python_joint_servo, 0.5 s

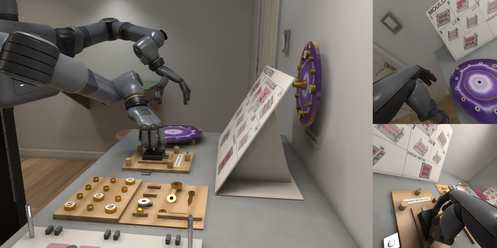R joints 76 42 -91 116 48 -106 141, 529 -81 20, 8 -9 -99, 65 -75 12, 0, tips 17 35 107, 24 53 109, 6 45 64, -14 43 56. L joints 72 97 -72 122 -113 61 -115, 508 263 111, 0 -1 -100, -98 -22 0, 82, tips 17 3 123, 28 -96 125, 6 -96 125, -17 -96 121. Torso joints 626. Base. Camera 765 -876 313, -17 95 -25, 98 18 0
right.servo_j([1.335, 0.736, -1.596, 2.023, 0.838, -1.853, 2.456])
right.gripper.move(0.000)
right.move_thumb(0.017, 0.035, 0.107)
right.move_index(0.024, 0.053, 0.109)
right.move_middle(0.006, 0.045, 0.064)
right.move_ring(-0.014, 0.043, 0.056)
left.servo_j([1.257, 1.695, -1.253, 2.133, -1.965, 1.067, -2.008])
left.gripper.move(0.082)
left.move_thumb(0.017, 0.003, 0.123)
left.move_index(0.028, -0.096, 0.125)
left.move_middle(0.006, -0.096, 0.125)
left.move_ring(-0.017, -0.096, 0.121)
torso.move(0.626)
base.move(0.000, 0.000, 0.000)

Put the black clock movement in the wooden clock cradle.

right.servo_j([1.328, 0.730, -1.604, 2.014, 0.828, -1.846, 2.459])
right.move_thumb(0.019, 0.040, 0.106)
right.move_index(0.023, 0.047, 0.105)
right.move_middle(0.006, 0.045, 0.063)
right.move_ring(-0.013, 0.043, 0.056)
left.servo_j([1.257, 1.694, -1.253, 2.131, -1.965, 1.067, -2.008])
left.move_thumb(0.017, 0.002, 0.124)
